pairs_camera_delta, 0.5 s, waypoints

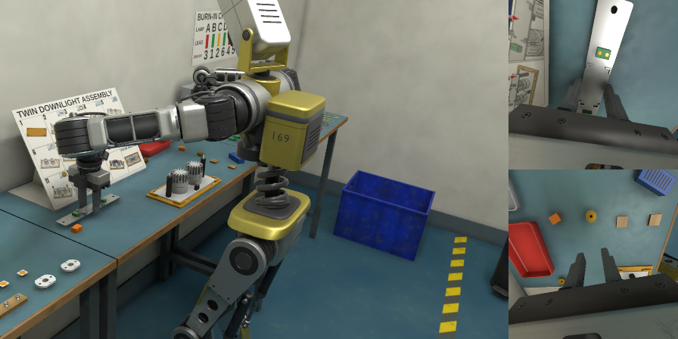R -218 -149 1818, -14 91 39, 95 23 -20, 28. L -477 108 1396, -12 91 39, 90 27 -35, 37. Base. Camera 713, 13 -91 -38

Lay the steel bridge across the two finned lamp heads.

R: position x=+0 y=+0 z=+0 | L: position x=+27 y=-49 z=+0 rotation rx=+0.2 ry=+0.3 rz=+0.4 grip=-10 | base forward=+0 left=+0 turn_left=+0.0
